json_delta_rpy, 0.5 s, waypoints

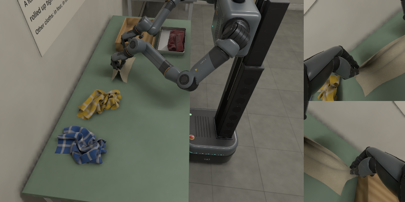R 659 -135 89, 12 -1 -99, 99 -8 12, 0, tips 16 40 125, 24 53 126, 6 52 125, -14 42 56. L 677 77 90, 13 -1 -99, -99 7 -13, 0, tips 16 -36 124, 24 -51 125, 6 -53 125, -14 -43 56. Base. Camera 391 1151 963, 5 -68 -73, -100 -8 1

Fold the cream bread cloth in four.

{"right": {"position": {"x": 8.0, "y": -1.3, "z": 27.6}, "rotation": {"roll": -0.3, "pitch": -8.2, "yaw": 0.0}, "thumb": {"thumb_x": 2.1, "thumb_y": 18.8, "thumb_z": -6.8}, "index": {"index_x": -1.0, "index_y": -11.0, "index_z": -4.0}, "middle": {"middle_x": 0.0, "middle_y": -6.9, "middle_z": -3.3}, "ring": {"ring_x": 0.1, "ring_y": 0.0, "ring_z": -0.1}}, "left": {"position": {"x": 7.0, "y": 1.1, "z": 27.2}, "rotation": {"roll": -0.6, "pitch": -8.0, "yaw": 0.0}, "thumb": {"thumb_x": 1.7, "thumb_y": -14.9, "thumb_z": -4.7}, "index": {"index_x": -1.2, "index_y": 8.7, "index_z": -3.5}, "middle": {"middle_x": 0.0, "middle_y": 5.6, "middle_z": -3.7}, "ring": {"ring_x": 0.1, "ring_y": 0.0, "ring_z": -0.1}}}
